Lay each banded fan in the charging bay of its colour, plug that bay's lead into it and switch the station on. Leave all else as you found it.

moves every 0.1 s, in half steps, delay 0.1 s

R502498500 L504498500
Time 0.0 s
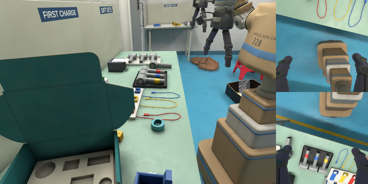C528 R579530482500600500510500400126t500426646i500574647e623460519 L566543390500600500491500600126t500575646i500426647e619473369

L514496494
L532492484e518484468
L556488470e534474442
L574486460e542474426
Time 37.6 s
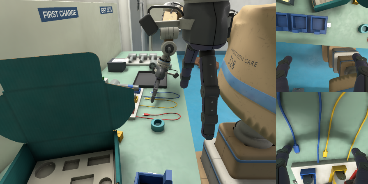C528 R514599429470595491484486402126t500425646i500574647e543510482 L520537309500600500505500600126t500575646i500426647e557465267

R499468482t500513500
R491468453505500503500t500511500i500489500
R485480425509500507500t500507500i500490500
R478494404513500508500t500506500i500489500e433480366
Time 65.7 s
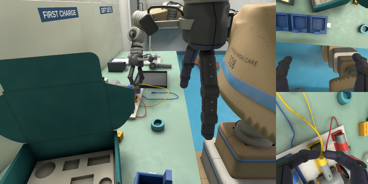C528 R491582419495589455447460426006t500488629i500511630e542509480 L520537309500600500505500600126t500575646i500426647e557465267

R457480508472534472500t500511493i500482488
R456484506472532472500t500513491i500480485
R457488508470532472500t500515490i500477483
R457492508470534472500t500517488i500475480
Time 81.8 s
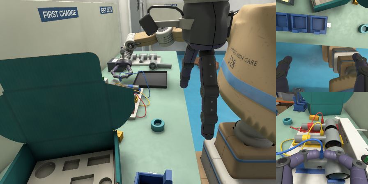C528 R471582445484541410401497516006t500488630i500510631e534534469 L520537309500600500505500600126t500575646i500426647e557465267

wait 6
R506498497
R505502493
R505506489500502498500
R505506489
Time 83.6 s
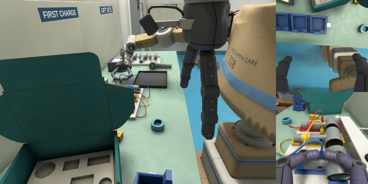C528 R471585444484541410401499517006t500488630i500510631e534536469 L520537309500600500505500600126t500575646i500426647e557465267

Rt500519486i500472477
R502500498t500521485i500470475
hold
hold
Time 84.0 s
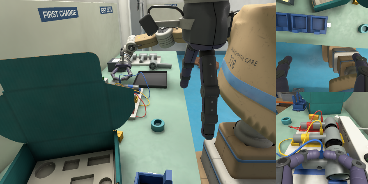C528 R470585444484541410401499517006t500488630i500510631e534536469 L520537309500600500505500600126t500575646i500426647e557465267

R502496498
R504492497
hold
R506496497
R508500497t500519487i500473479
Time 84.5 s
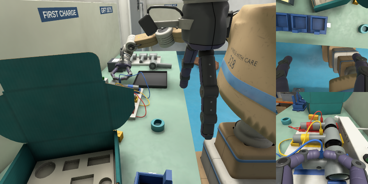C528 R470584444484541410401499517006t500488630i500510631e534536469 L520537309500600500505500600126t500575646i500426647e557465267

Rt500515490i500478484
R506500497t500513492i500480487
Rt500515490i500477484
R504500497t500517488i500475481
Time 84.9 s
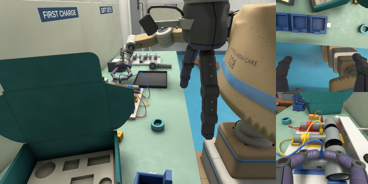C528 R470584444484541410401498517006t500488631i500510632e534536469 L520537309500600500505500600126t500575646i500426647e557465267

R502500498t500519486i500473478
Rt500521484i500470475
R502498498i500469474
hold
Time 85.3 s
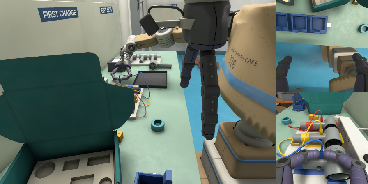C528 R470584444484541410401498517006t500488631i500510632e534536469 L520537309500600500505500600126t500575646i500426647e557465267

R502498498
hold
hold
R504496497
R506494497498502502500
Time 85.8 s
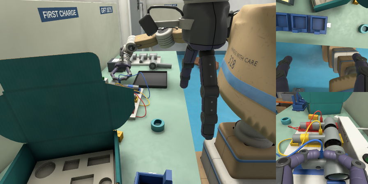C528 R470584444484541410401499517006t500488631i500510632e534537469 L520537309500600500505500600126t500575646i500426647e557465267

R510494497
R512496498t500519486i500473478
R510498499500502500500t500516489i500477483
R508500497t500512492i500482488
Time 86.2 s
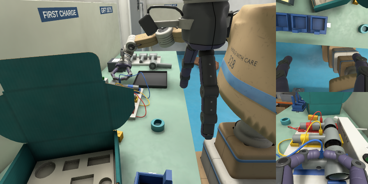C528 R470584444483540410402498518006t500488631i500510632e534536470 L520537309500600500505500600126t500575646i500426647e557465267

Rt500513491i500480486
R506500497t500515490i500477484
R504500497t500517488i500474481
R502500498t500519486i500472477
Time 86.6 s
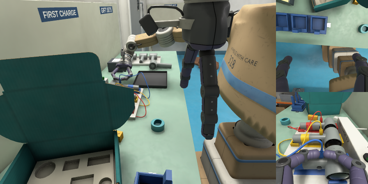C528 R471584444482540410402498519006t500488631i500510632e535536470 L520537309500600500505500600126t500575646i500426647e557465267

Rt500521484i500470474
R502498498i500469473
hold
R502498498
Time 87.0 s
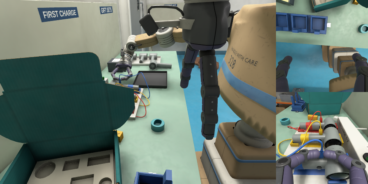C528 R470584444482540410402498519006t500488631i500510632e534536470 L520537309500600500505500600126t500575646i500426647e557465267

hold
hold
R504496497
R506494497
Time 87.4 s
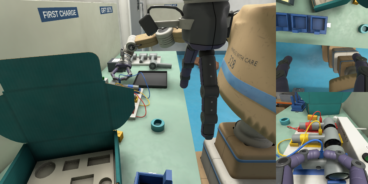C528 R470584444482540410402498519006t500488631i500510632e534536469 L520537309500600500505500600126t500575646i500426647e557465267

R508494497502500500500
R512496496502498502500t500519486i500472478
R510498497t500515489i500477483
R506502497t500512492i500482488
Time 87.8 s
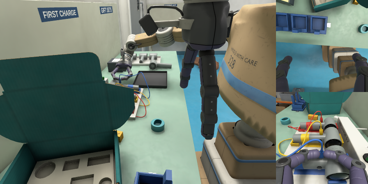C528 R471584444482541410402497518006t500488631i500510632e535535470 L520537309500600500505500600126t500575646i500426647e557465267

Rt500511493i500483489
hold
R504496497t500514491i500480486
R502496498t500516489i500477483
R500496498t500517488i500475481
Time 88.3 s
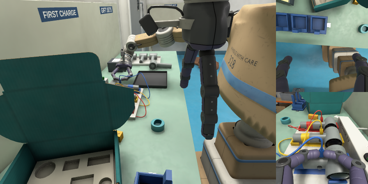C528 R471585444483541410402497518006t500488631i500510632e535535470 L520537309500600500505500600126t500575646i500426647e557465267

Rt500514490i500479485
Rt500511493i500483489
R504496497
hold
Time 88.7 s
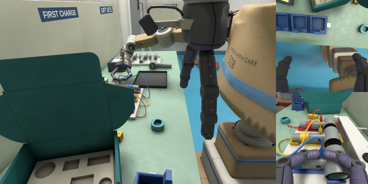C528 R470585444483541410402497518006t500488631i500510632e534536469 L520537309500600500505500600126t500575646i500426647e557465267

hold
hold
hold
R507494495
hold
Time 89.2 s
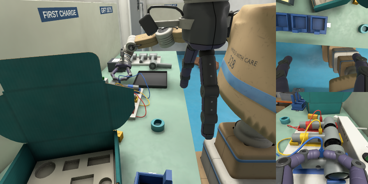C528 R470585444483541410402497518006t500488631i500510632e534536469 L520537309500600500505500600126t500575646i500426647e557465267

R507494495
hold
hold
hold
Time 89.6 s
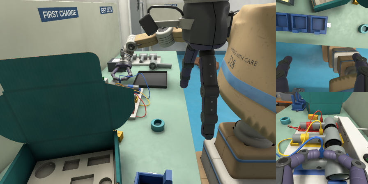C528 R470584444483541410402497518006t500488631i500510632e534535470 L520537309500600500505500600126t500575646i500426647e557465267

R506492497505498503500
R506488497509492507500
R508484497516486512500
R513480494523480517500
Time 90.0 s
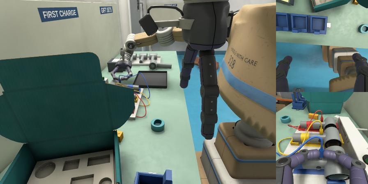C528 R470584444484543411401495516006t500488631i500510632e534534470 L520537309500600500505500600126t500575646i500426647e557465267

R522476495529474520500
R529476494534470524500t500513492i500481487
R539480492536468525500t500515490i500478484
R547484491536468525500t500517489i500476482
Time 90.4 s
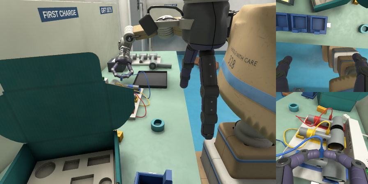C528 R474581443491558419402479496006t500488631i500510632e535523473 L520537309500600500505500600126t500575646i500426647e557465267

R555486492536468525500t500518487i500473479
R557492492536468525500t500520485i500471476
R561496491536466525500t500522482i500469473e545470546
R563500489538466525500e541472535
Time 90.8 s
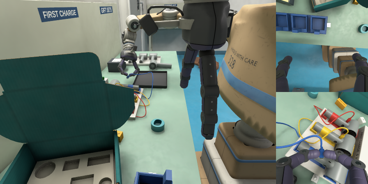C528 R484579443495576435412466467005t500488632i500510632e544514484 L520537309500600500505500600126t500575646i500426647e557465267

R565506487536466525500e539478531
R563512489536468523500t500520484i500471476e532484524
R563516491536468523500t500517487i500475481e527486518
R563520489536466525500t500514490i500480486
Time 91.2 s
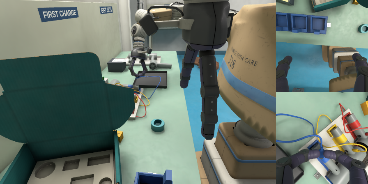C528 R498582442492590458432464436005t500488632i500510632e555509493 L520537309500600500505500600126t500575646i500426647e557465267

R559526490536466525500t500512492i500483489
R555532490536468525500
R550536493536468523500
R546542494536468523500
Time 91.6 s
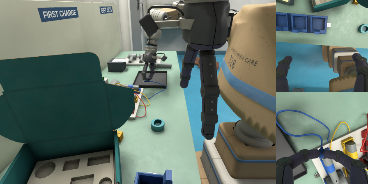C528 R509588441481596480456473414005t500488632i500510632e556509494 L520537309500600500505500600126t500575646i500426647e557465267

R537546493534470524500
R530546496532472524500
R520542497527474520500
R512538498523478517500
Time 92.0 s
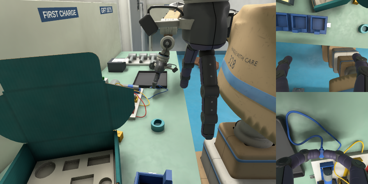C528 R515597440469595496477488403005t500488632i500510632e551511490 L520537309500600500505500600126t500575646i500426647e557465267

R506528497516486512500
R504518497511492509500
R504510499507494505500
hold
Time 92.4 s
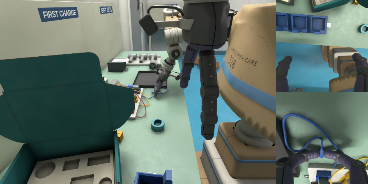C528 R516604440460592503490499401006t500488631i500510632e544514484 L520537309500600500505500600126t500575646i500426647e557465267

Rt500514491i500479486
R502504500t500516489i500477483
Rt500518487i500474480
Rt500519485i500472477
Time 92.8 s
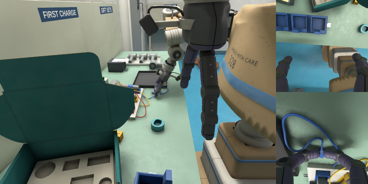C528 R516604440459591504491500400006t500488631i500510632e544515484 L520537309500600500505500600126t500575646i500426647e557465267

R502498500500500500500t500521484i500469475
hold
Ri500469474
hold
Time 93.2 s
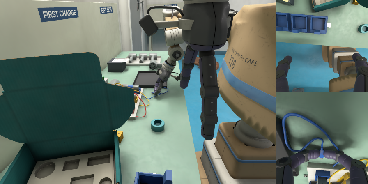C528 R516604440459591504492500400006t500488631i500510632e544515484 L520537309500600500505500600126t500575646i500426647e557465267

R502498500
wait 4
R502500500t500518486i500473478
R502504500t500510492i500485488
R502506500498502500500t500499498i500500497
Rt500496499i500505499
Rt500496500i500505500
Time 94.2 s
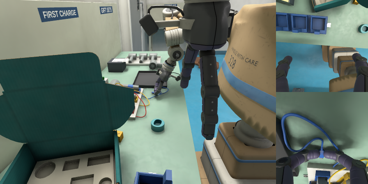C528 R516604440459591504491500400007t500488630i500511630e544515484 L520537309500600500505500600126t500575646i500426647e557465267

Ri500505501
Ri500502500
hold
R502498500
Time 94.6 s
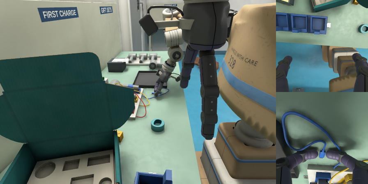C528 R516605440459591503491500400015t500484630i500515631e544516484 L520537309500600500505500600126t500575646i500426647e557465267

R502500500
R502502500t500501500
hold
R504500497
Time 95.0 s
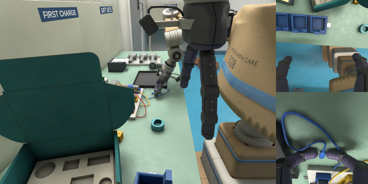C528 R516605440459591503491500400015t500484630i500515630e544516484 L520537309500600500505500600126t500575646i500426647e557465267

R506500497
Ri500499501
R506500499
Rt500499501
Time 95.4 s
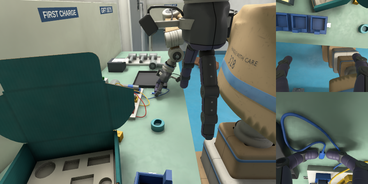C528 R517605440459591503491500400013t500485630i500515630e544516484 L520537309500600500505500600126t500575646i500426647e557465267

hold
hold
Rt500504500i500495500
R504502499
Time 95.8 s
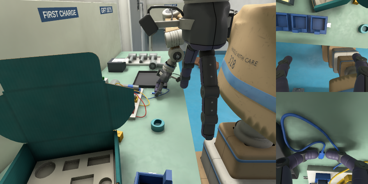C528 R517605440459591503491499400013t500485630i500514630e544516484 L520537309500600500505500600126t500575646i500426647e557465267

R504504499t500504500i500495500
Rt500503498i500493497
Rt500511493i500482489
Rt500517488i500473480
